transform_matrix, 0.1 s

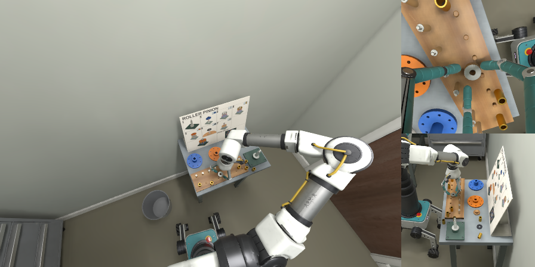R 423 -203 848, 0 0 -100, -70 72 0, 41, tips 0 -21 199, 26 15 199, -26 14 199. Base. Camera 195 -25 1723, 50 -12 -86, -24 -97 0
matrix: -0.717 -0.697 0.001 0.423 -0.697 0.717 0.003 -0.203 -0.003 0.001 -1.000 0.848; gripper: 0.041; thumb: 0.000 -0.021 0.199; index: 0.026 0.015 0.199; middle: -0.026 0.014 0.199
base: 0.000 0.000 0.000

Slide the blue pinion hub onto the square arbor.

matrix: -0.701 -0.713 0.000 0.433 -0.713 0.701 -0.001 -0.167 0.001 -0.001 -1.000 0.873; gripper: 0.046; thumb: 0.000 -0.027 0.199; middle: -0.026 0.015 0.199
